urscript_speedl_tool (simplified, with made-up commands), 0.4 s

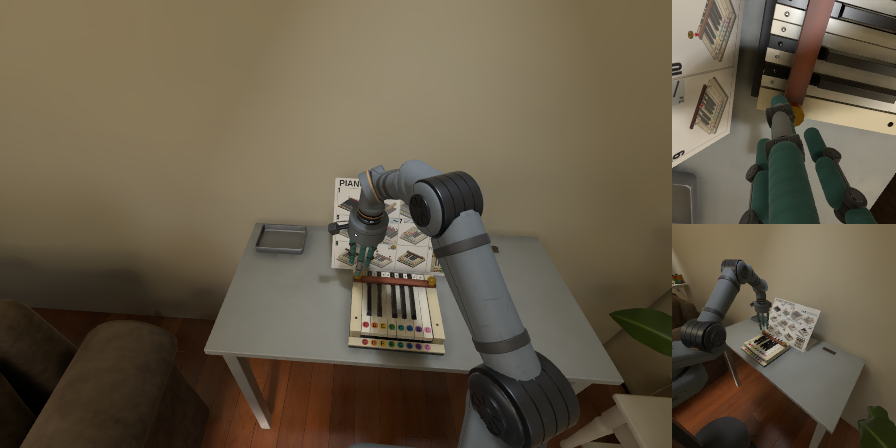R 69 691 594, -8 100 6, 76 10 -64, 39. Base. Camera 799, 0 67 75, 100 0 0

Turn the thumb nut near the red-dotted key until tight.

speedl(in_tool([-0.005, 0.001, -0.001, -0.04, -0.13, -1.55]), a=5)
rq_move(178)
set_base([0.000, 0.000, 0.000])
